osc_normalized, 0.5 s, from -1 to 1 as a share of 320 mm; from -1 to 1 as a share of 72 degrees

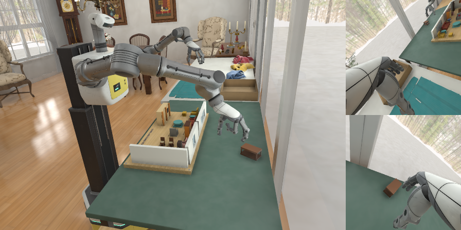R 773 -298 100, -1 0 -100, 93 -36 0, 87, tips 10 -1 134, 26 103 136, 7 102 135, -11 43 71. L 474 541 235, 0 0 -100, -87 50 0, 104, tips 9 10 133, 25 -112 135, 7 -113 135, -11 -113 131. Base. Camera 786 -1186 596, -26 87 -41, 97 25 -8

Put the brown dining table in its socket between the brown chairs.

[0.229, 0.015, -0.108, 0.002, 0.006, -0.132, -0.69, 0.000, 0.000, 0.000, 0.000, 0.000, 0.000, 0.000, 0.000, 0.000, 0.000, 0.000, 0.000, 0.000, 0.000, 0.000, 0.000, 0.000, 0.000, -1.00, 0.000, 0.000, 0.000, 0.000, 0.000, 0.000, 0.000, 0.000, 0.000, 0.000, 0.000, 0.000, 0.000, 0.000, 0.000]
